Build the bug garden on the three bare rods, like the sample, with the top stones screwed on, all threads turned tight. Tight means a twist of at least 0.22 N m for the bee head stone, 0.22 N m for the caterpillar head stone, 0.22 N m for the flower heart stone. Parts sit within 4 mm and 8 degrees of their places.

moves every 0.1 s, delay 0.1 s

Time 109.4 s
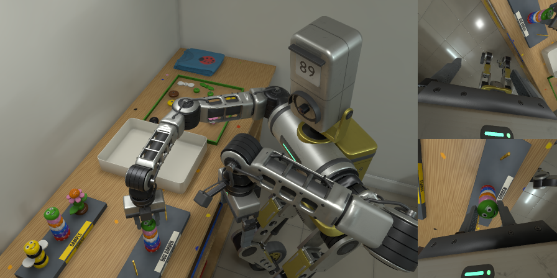C543 R455730401499600500599501515044e483675467 L515668363500600500468500595110e576626327

hold
hold
hold
R504501497500500499510
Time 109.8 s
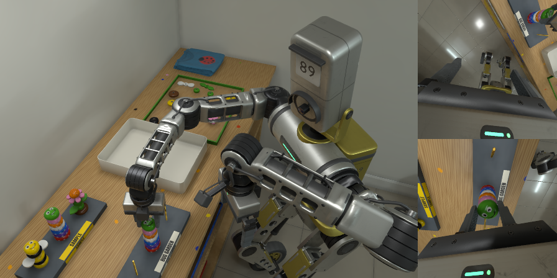C543 R455730401499600500600501497044e483675468 L515668363500600500468500595110e576626327

R504501497500500499508
hold
hold
R500500500500496500500
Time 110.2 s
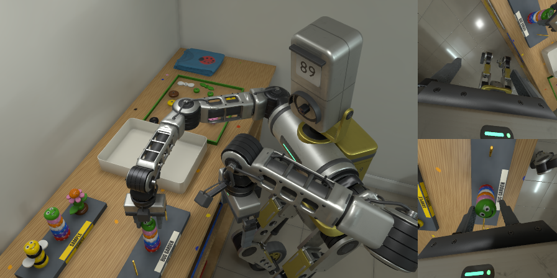C543 R456730400500600500600500497052e483675467 L515668363500600500468500595110e576626327

R500500500500488500500
R500500500500479500500
R500500500500471500500
R500500500500463500500
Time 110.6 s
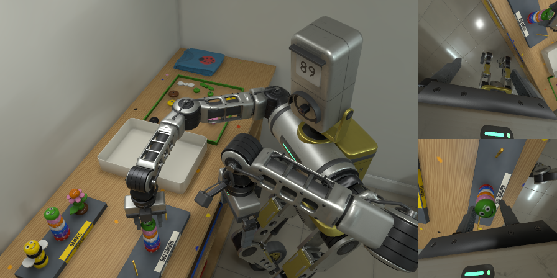C543 R456730400500600500598500520052e483675467 L515668363500600500468500595110e576626327

R500500500500455500500
R500500501500451500500
R500499500500449500500
R500499500500449500500
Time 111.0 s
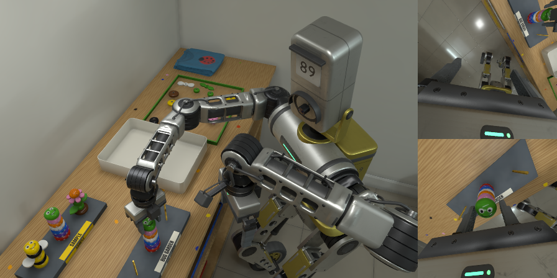C543 R456730401500600500563500577052e483675467 L515668363500600500468500595110e576626327

R500500500500449500500
R500501500500449500500
R500500500500449500500
R500500500500449500500
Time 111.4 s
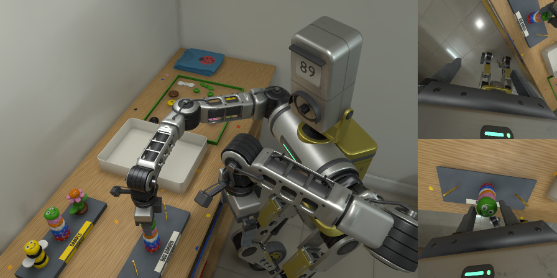C543 R456730401500600500491500600052e483675467 L515668363500600500468500595110e576626327

R500500500500449500500
R500500500500449500500
R500500500500448500500
R500500500500448500500
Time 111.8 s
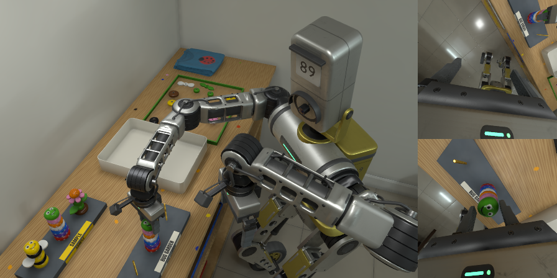C543 R456730400500600500424500565052e483675467 L515668363500600500468500595110e576626327

R499500500500449500500
R500500500500449500500
R500500500500449500500
R500500500500449500500
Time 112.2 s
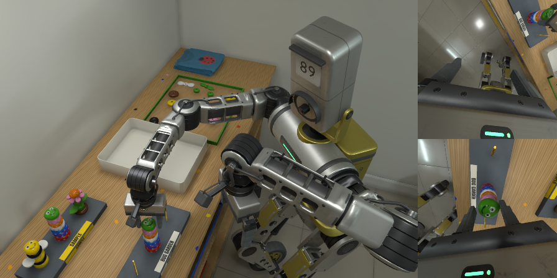C543 R456730401500600500400500493052e483676467 L515668363500600500468500595110e576626327

R500500499500449500500
R500500500500449500500
R500500500500449500500
R500500500500449500500
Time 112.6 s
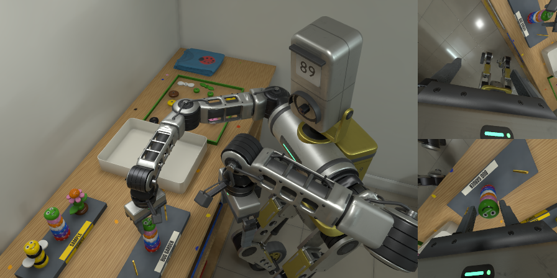C543 R456730401500600500433500425052e483676468 L515668363500600500468500595110e576626327

R500500500500449500500
R500500500500449500500
R500500500500449500500
R500500500500449500500
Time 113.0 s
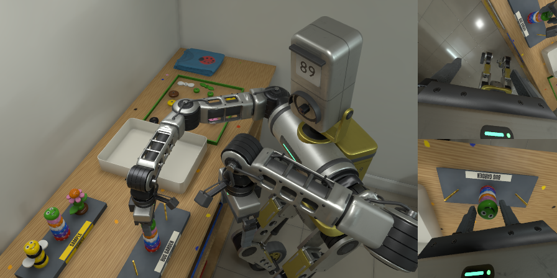C543 R456730400500600500504500400052e483676468 L515668363500600500468500595110e576626327

R500500500501449500500
R500500500501452500500
R500500500500458500500
R500500500500471500500
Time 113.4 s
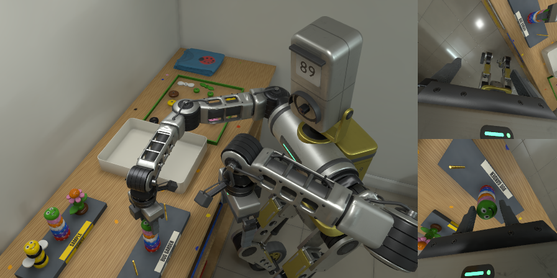C543 R456730400500600500570500429052e483676467 L515668363500600500468500595110e576626327

R500500500500487500500
hold
hold
R500500500500500500492
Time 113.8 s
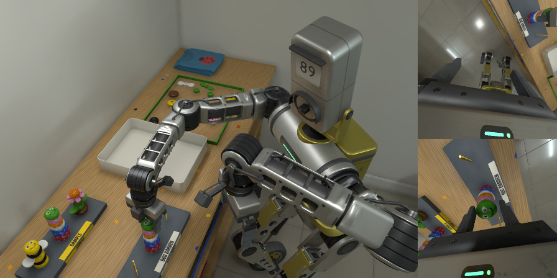C543 R456730400500600500583500443052e483676467 L515668363500600500468500595110e576626327

hold
R502500499500500499492
hold
R502500499500500500492
